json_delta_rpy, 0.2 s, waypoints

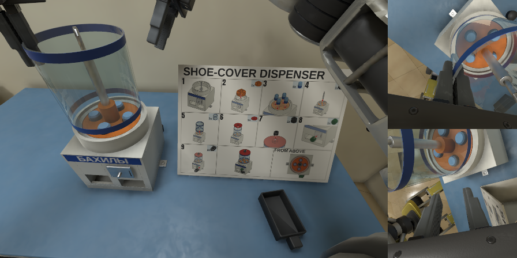R 514 -92 332, -31 50 -81, 72 -44 -54, 30. L 479 118 340, 0 1 -100, 11 -99 -1, 2. Base. Head -20 44. Camera 117 -28 458, 67 -25 -70, -34 -94 0

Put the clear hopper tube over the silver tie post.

{"right": {"position": {"x": -0.1, "y": 0.2, "z": -0.1}}, "left": {"position": {"x": -0.3, "y": -0.8, "z": -7.0}, "rotation": {"roll": -0.5, "pitch": 0.2, "yaw": 0.0}, "grip": 0.00}}
